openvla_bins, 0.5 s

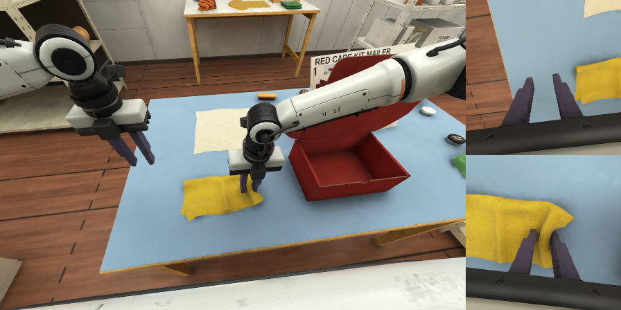R 49 101 526, -4 62 78, 99 -8 11, 26. L -242 12 451, 0 62 79, 99 -11 9, 35. Base. Head -6 52. Camera 489, 0 -62 -78

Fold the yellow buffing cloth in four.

124 128 128 127 128 128 34 128 128 128 128 128 128 69 128 128 128 128 128
